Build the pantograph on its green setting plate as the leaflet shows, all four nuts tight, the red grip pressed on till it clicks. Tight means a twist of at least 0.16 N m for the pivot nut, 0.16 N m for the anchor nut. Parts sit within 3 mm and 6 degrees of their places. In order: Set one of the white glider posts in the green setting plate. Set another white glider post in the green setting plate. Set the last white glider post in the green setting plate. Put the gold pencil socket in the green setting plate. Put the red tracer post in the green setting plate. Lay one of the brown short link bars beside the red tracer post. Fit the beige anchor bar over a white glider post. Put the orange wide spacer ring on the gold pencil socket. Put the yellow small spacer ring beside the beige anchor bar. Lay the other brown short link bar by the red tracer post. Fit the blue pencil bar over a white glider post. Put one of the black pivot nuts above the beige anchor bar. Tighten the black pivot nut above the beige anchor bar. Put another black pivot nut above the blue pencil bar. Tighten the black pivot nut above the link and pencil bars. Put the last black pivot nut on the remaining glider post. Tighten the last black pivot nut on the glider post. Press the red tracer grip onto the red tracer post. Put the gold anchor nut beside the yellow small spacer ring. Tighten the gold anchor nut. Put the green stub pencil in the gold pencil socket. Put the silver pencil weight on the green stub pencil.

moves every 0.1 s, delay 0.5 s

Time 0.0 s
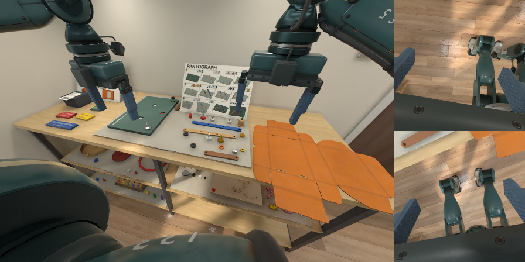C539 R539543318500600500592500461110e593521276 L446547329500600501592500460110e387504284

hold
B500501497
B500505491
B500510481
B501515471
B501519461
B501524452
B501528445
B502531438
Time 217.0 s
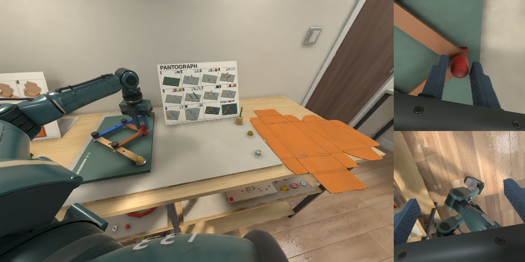C539 R621582237500600500517500402110e615536162 L439590369501600501600499495030e393544310

L548505500500510500500e529499522
L545505500500510500500e528501519
L537504500500510500500e524502515
L528503500500509500500e519501511
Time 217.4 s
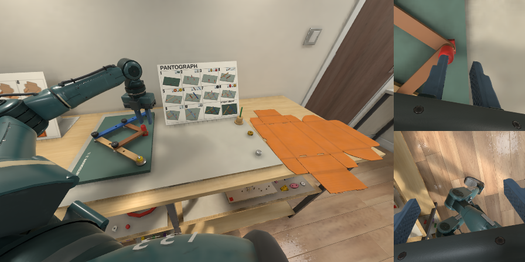C539 R621582237500600500517500402110e615536162 L449582369501600501599499488030e399543316

L516502500500506500500
hold
hold
hold
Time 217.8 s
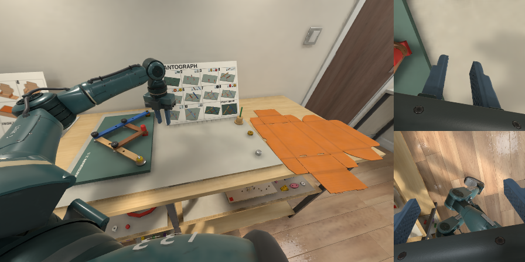C539 R620582237500600500517500402110e615536162 L468583369501600501596500473030e411543324

hold
hold
B504495500
B510487500
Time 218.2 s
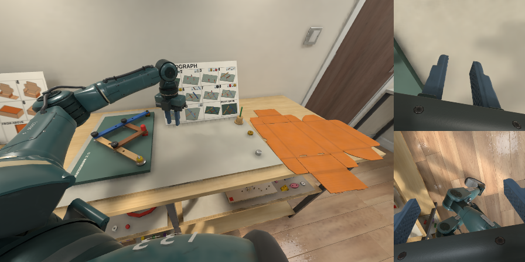C539 R621582237500600500517500402110e615536162 L474584369500600501594500466030e414543326

B516478500
B520473500
B521471500
B519474500
B514480499
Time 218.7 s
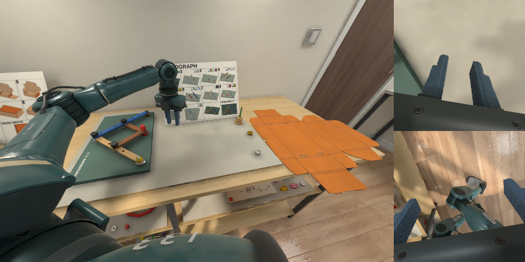C539 R621581237500600500517500402110e615536163 L474584369501600501594499467030e414543326

B508489499
hold
hold
hold
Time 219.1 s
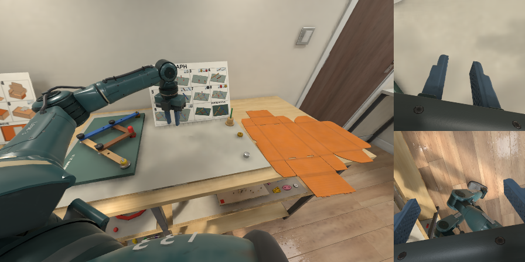C539 R620582237499600500517500402110e614536162 L474584369501600501594500467030e413543326

hold
hold
hold
L512502500500496500504
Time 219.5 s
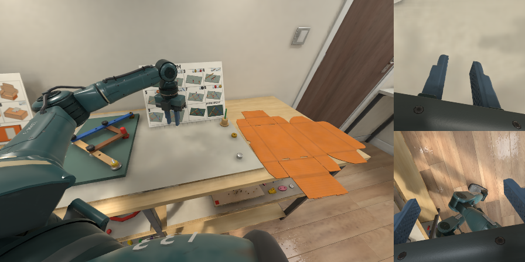C539 R621581237500600500517500402110e615536162 L474584369501600501594500467030e414543326

L526503500500491500500
L541505500500489500500
L549507500500489500500
L555508500500489500500
L556507500500489500500
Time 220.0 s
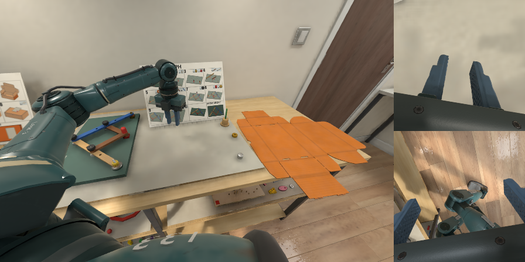C539 R621581237500600500517500402110e615536163 L476584369501600501595500469032e415543327

L556507500500489500500e549499508
L556508499500489500500e552499505
L556507500501489500500e553499501
L556507500501490500500e556500497
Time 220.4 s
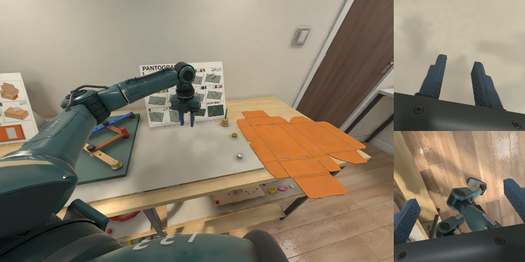C539 R621582237500600500517500402110e615536162 L495586369500600501599500484034e431545332

L554507500500490500500e556499492
L551507500500489499500e555497489
L543505500501489499500e548497487
L533504500501490500500
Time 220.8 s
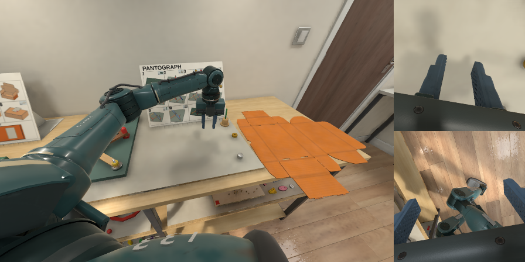C539 R621582237500600500517500402110e615536162 L519590369500600500600500500034e453545335

L518502501501494500500
L506501501
hold
hold
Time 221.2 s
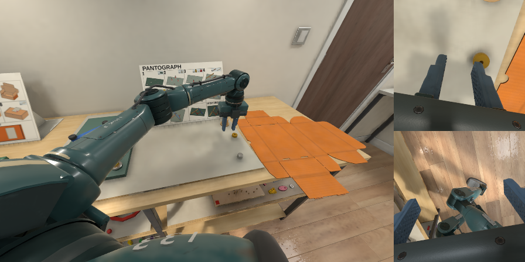C539 R620581237500600500517500402110e615536162 L540592369500600500599500516034e476544330

L500508500
L500516500
L499519501
L499516502
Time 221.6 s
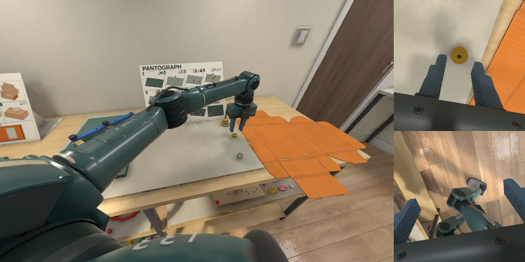C539 R621582237500600500518500402110e615536162 L544593369500600500598500521034e482544328

L499512501
L500508500
hold
hold
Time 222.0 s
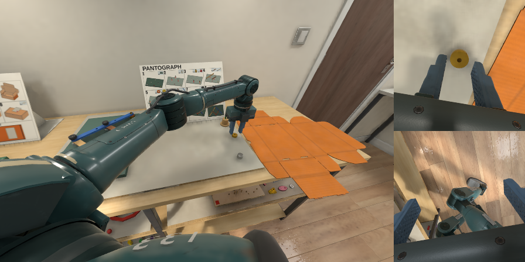C539 R621582237500600500517500402110e615536162 L544598369500600500598500521034e482546328

L500500500500500500481
hold
hold
hold
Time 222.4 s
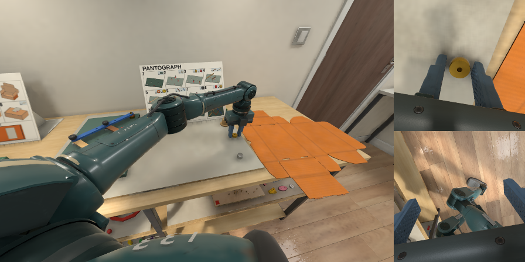C539 R621582237500600500517500402110e615536162 L544602370500600501598500521034e482548328

L500498500500499500500
L497490498500497500500
L492481496500493500500
L477481491499488499500
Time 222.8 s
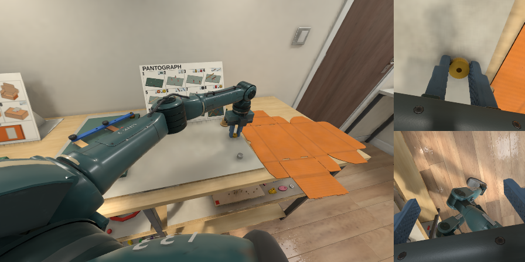C539 R621582237500600500517500402110e615536162 L544602370500600501598500521025e482548328

L462485485499484500500
L451491482499482500500e437500514
L448493480499481500500e439501509
L447495478499481500500
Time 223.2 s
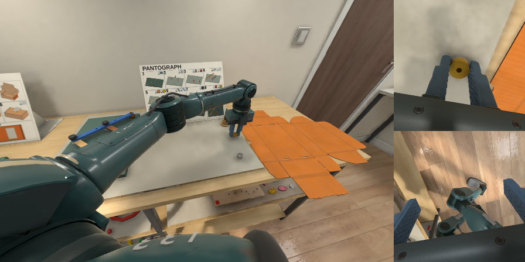C539 R620582237500600500517500402110e615536162 L542598369500600501597500526024e479547329

L447496478499481501500
L447496479499481501500
L447496479499481500500
L447495479499481500500
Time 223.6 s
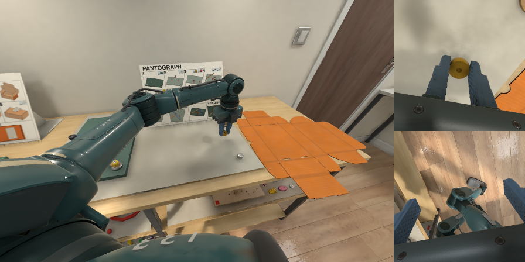C539 R621582237499600500517500402110e615536162 L525593362501600501587499549024e455547334

L446495479499481500500
L447496479499481501500
L447496479499481501500e449494474
L447496479499481500500e450492469
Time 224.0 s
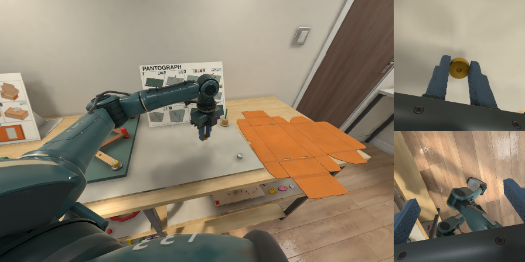C539 R620582237499600500517500402110e615536162 L503591353501600501571499571024e431549332

L446495479499481500500e451491464
L447496479499481500500e454489460
L447495480500481500500
L447495480500480501500
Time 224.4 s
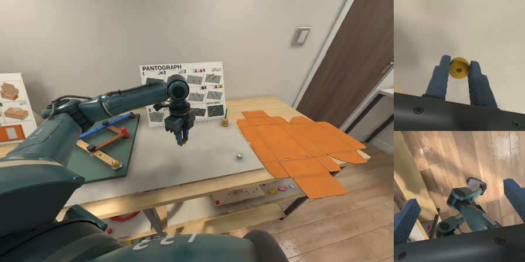C539 R621582237499600500517500402110e615536162 L481589345500600501549499587024e409548323

L447495479499481501500
L449496480499481500500
L452495481500481500500
L459496484500481500500
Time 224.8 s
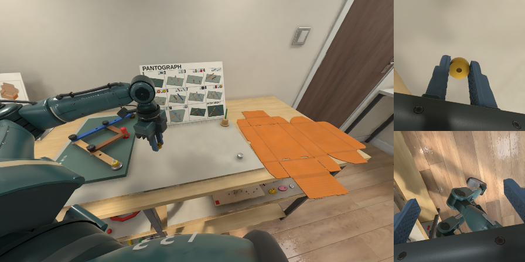C539 R621581237500600500517500402110e615536162 L458587336501600501524499597024e389543306

L468497488500482500500
L482499493499488501500
hold
L499500500
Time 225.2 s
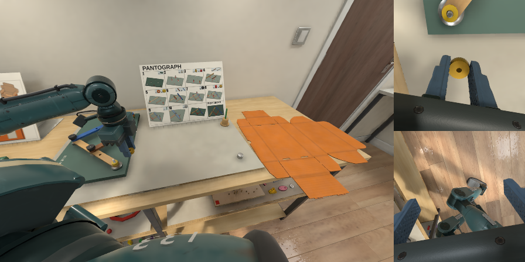C539 R621581237500600500517500402110e615536163 L437585327501600501496499600024e376539283

hold
hold
L500504500
L499508500
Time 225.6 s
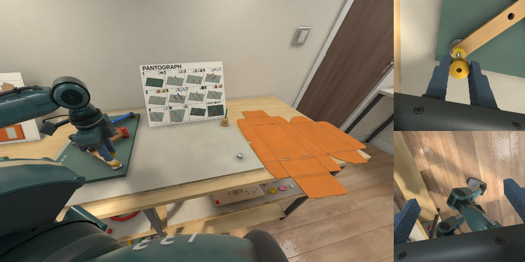C539 R621581237500600500517500402110e615536163 L428585324500600501478499598024e374537272

L499508500
L500507500
L500506499
L500506500
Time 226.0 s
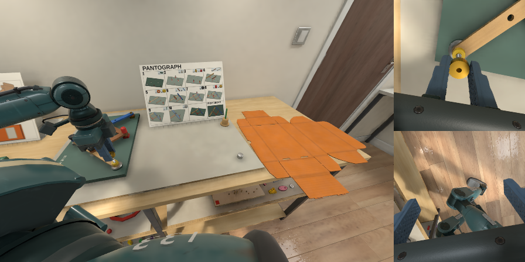C539 R620581237500600500517500402110e615536163 L428585324500600500479500598024e374537272

L500505500
L500505500500502500500
L500503500500521500500
L500501501500544500500
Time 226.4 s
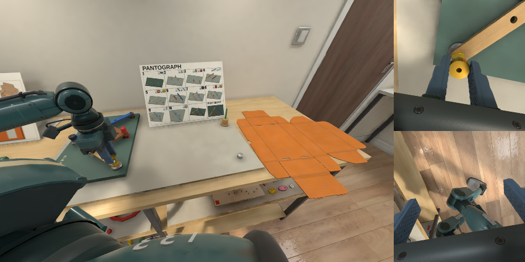C539 R620581237500600500517500402110e615536162 L428588324500600500479500598024e374536272

L500500501500556500500
L500500501500559500500e500502501
L501500501500559500500
L501500501500559500500
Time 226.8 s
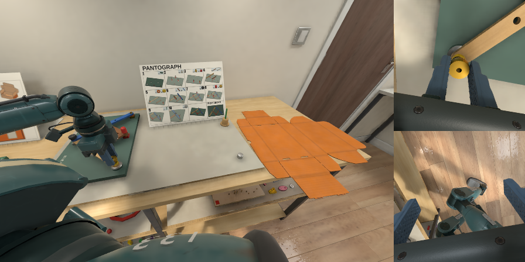C539 R620581237500600500517500402110e615536163 L428590324500600501490499599024e374536272

L501500500500559500500
L501500500500559500500e499502499
L500500500500560500500
L500500500500560500500
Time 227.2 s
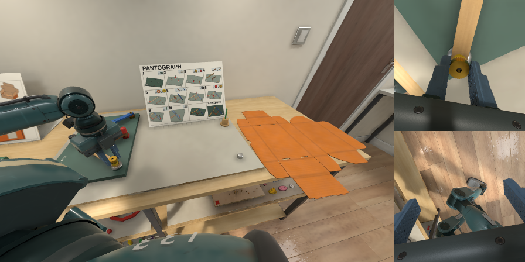C539 R621581237500600500517500402110e615536163 L428590324499600501566500575024e374536272

L500500500500559500500
L500500500500559500500e499502499
L500500500500559500500
L500500499500559500500
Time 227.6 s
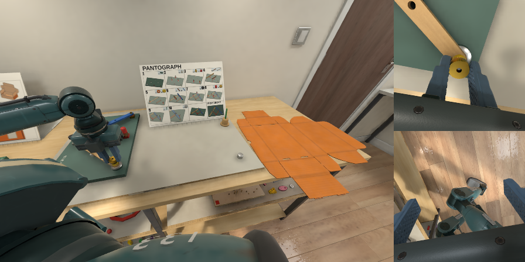C539 R621581237500600500517500402110e615536162 L428590324500600501600500499024e374536272

L500500499500559500500
L499500499500559500500e499503498
L499500500500559500500
L499500500501559500500
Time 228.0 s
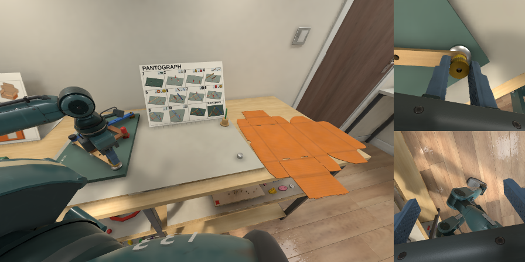C539 R621581237500600500517500402110e615536163 L428590324500600501565501424024e373537272

L499500500501560500500
L499500500501560500500
L499500500501559500500e500501499
L499500500501559500500
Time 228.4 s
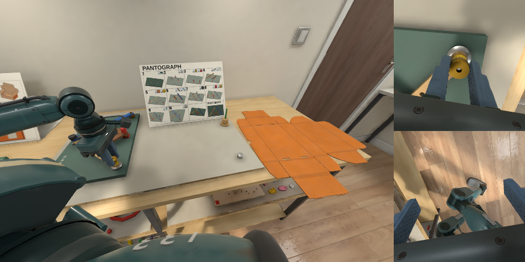C539 R620581237500600500517500402110e615536163 L428590324501600501485501401024e373537272

L499500501501559500500
L499500501501559500500e500503500
L499500501500559500500
L499500501500557500500
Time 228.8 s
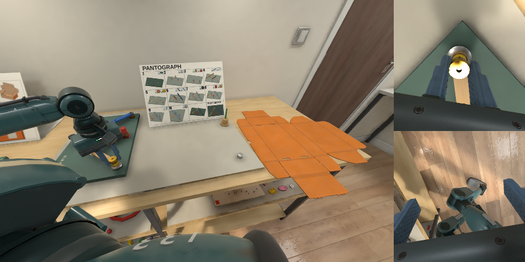C539 R620581237500600500517500402110e615536163 L428590323501600501416501446024e373537271

L499500501501538500500
L500500501501516500500
hold
hold
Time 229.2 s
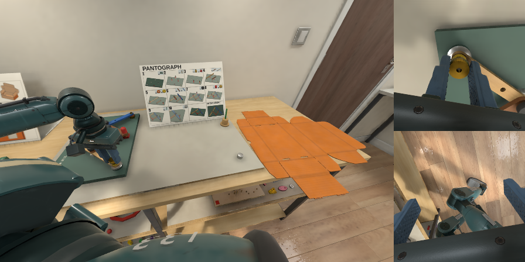C539 R620582237500600500517500402110e615536163 L428591323500600500404500528024e373538272

L500500501500499500514
L500500501500499500507
L500501500500497500500
L500500500500479500500
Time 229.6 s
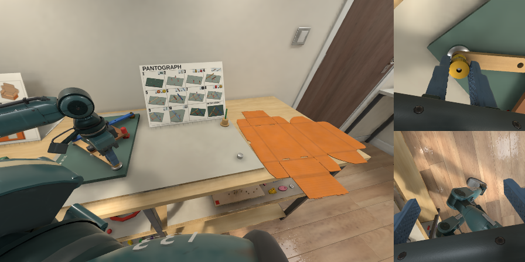C539 R621582237500600500517500402110e615536163 L428591324500600501419500559024e373538271

L501499500500456500500
L501499500500444500500e500503501
L501500500500441500500
L500500500500441500500
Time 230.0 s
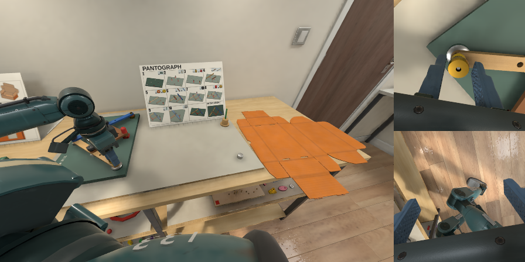C539 R621582237500600500517500402110e615536162 L428591324500600501418500558031e373538272

L500500500500441500500
L500500500500441500500
L500500500500440500500
L500500500500440500500e500503501
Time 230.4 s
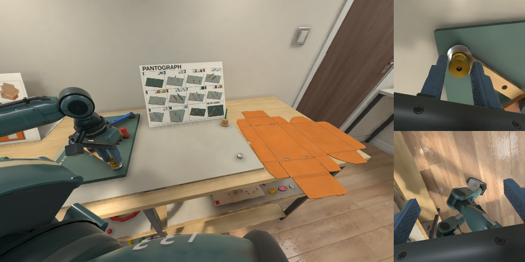C539 R621582237500600500517500402110e615536162 L428591324501600501401501490031e373538272

L500500500500441500500
L500500500500441499500
L500500500500441499500
L500500500500440500500
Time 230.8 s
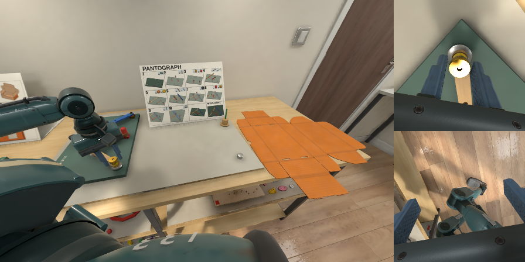C539 R620582237500600500517500402110e615536162 L428591324500600501443501418031e373537271

L500500500499440500500
L500500500499441500500e500502502
L500500500500441500500
L500500500500441500500
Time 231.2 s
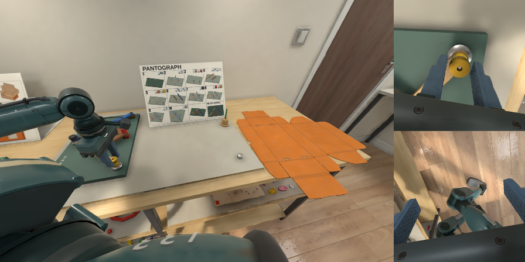C539 R621582237500600500517500402110e615536162 L428591324500600502524502403031e373537271

L500500500500441499500
L500500500500441499500e500500499
L500500500500440500500
L500500500500440500500
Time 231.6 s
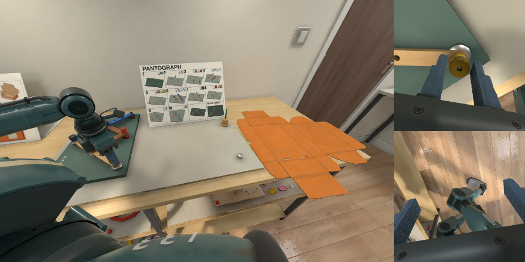C539 R621582237500600500517500402110e615536162 L428591324500600501589501455031e374537272

L500500500500443500484e500502501
L500500500500462500500
hold
hold
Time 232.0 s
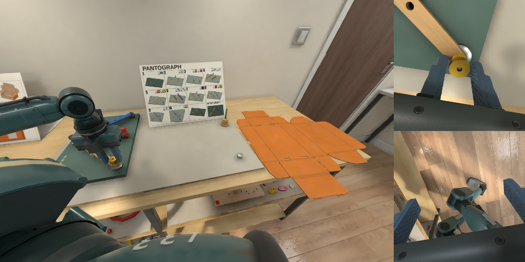C539 R621581237500600500517500402110e615536163 L428590324500600501592500538031e374536272

L500500500500503500500
L500500500500521500500
L500500500500544500500
L500500501500557500500
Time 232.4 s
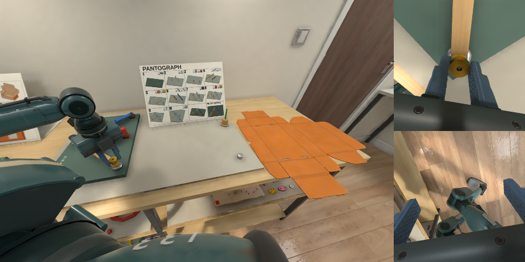C539 R620582237500600500517500402110e615536163 L428591324500600501558499581025e374537272

L500500501500559500500
L500500501500559500500e499502499
L500500501500559500500
L500500501500559500500
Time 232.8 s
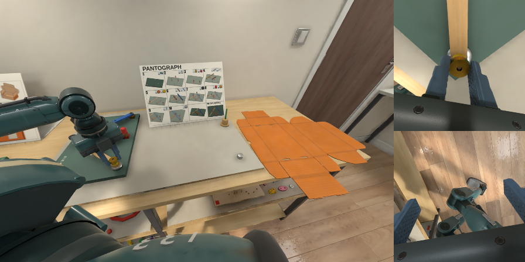C539 R620582237500600500517500402110e615536162 L428591324500600501580500560025e374537272

L500500501500559500500
L500500501501560500500e500503500
L500500500501560500500
L500500500500559500500
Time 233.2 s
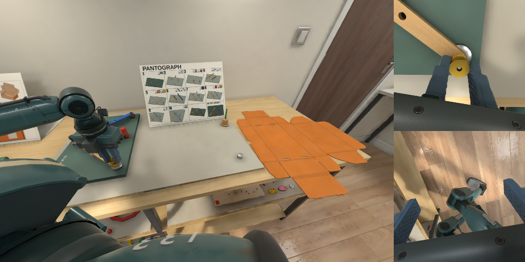C539 R621581237500600500517500402110e615536163 L428590324500600501598500479025e374536272

L500501500500559500500
L500501500501560500500
L500501500501560500500e500502499
L500501500501559500500
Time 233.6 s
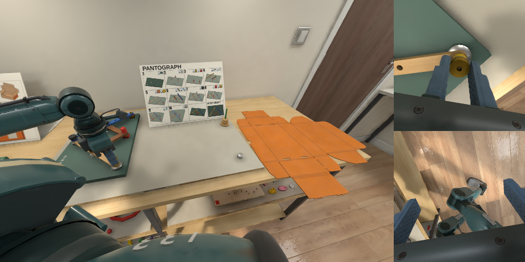C539 R621582237500600500517500402110e615536163 L428591324500600501547501412025e373537272

L500501500501559500500
L500501500500559500500
L500501500500560500500e500503501
L500501500500560500500
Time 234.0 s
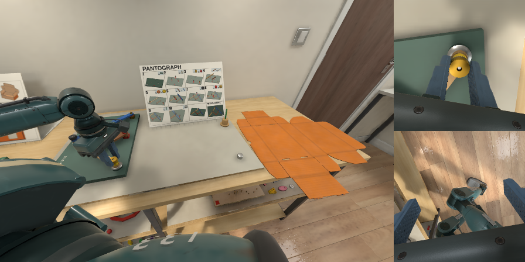C539 R620582237500600500517500402110e615536162 L428591324500600501465501407025e373537271

L500501500500559500500
L500501500500559500500
L500501500500557500500
L500501500500538500500
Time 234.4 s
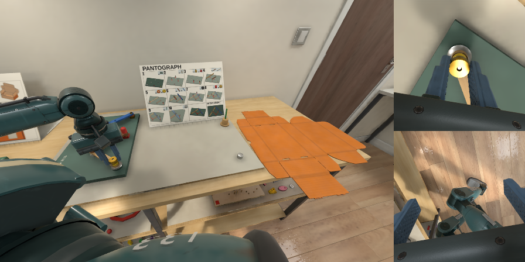C539 R620582237500600500517500402110e615536163 L428591324500600501406500465025e373537272

L500501500500516500500
hold
hold
L500501500500499500514
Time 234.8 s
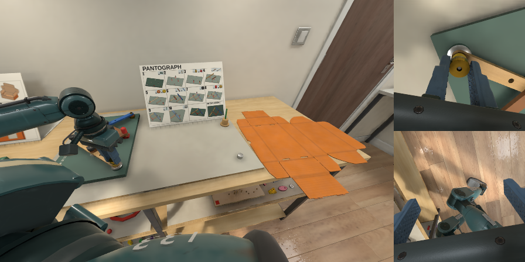C539 R620582237500600500517500402110e615536163 L428591324500600501412500547025e373537272

L500501500500499500506
hold
hold
L500499500500497500500
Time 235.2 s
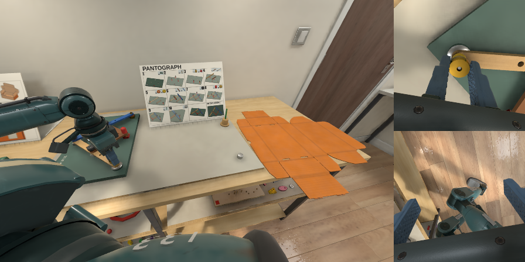C539 R620582237500600500517500402110e615536163 L428591324500600501420500559025e373537272

L500499500500478499500e500503499
L500499501500456499500
L500500500500444500500
L500500500500441500500
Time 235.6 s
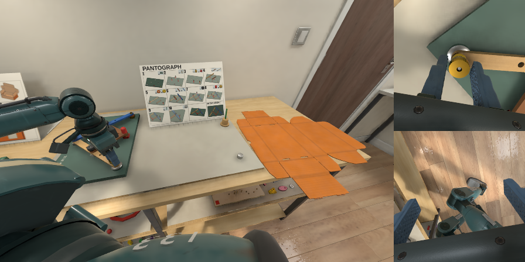C539 R621582237500600500517500402110e615536162 L428591324500600501419500559031e373537272

L500500500500440500500e500501500
L500500500500440500500
L500500500500440500500
L500500500499440500500
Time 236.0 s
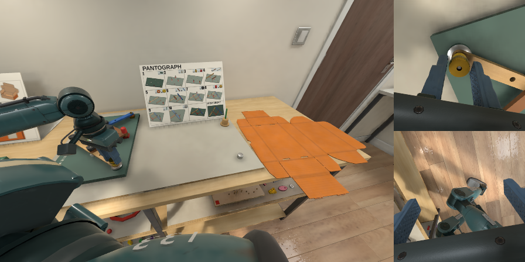C539 R621581237500600500517500402110e615536162 L428591324501600501401501511031e373537272

L500500500499440500500e499501500
L500500500500440500500
L500500500500441500500
L500500500500441500500
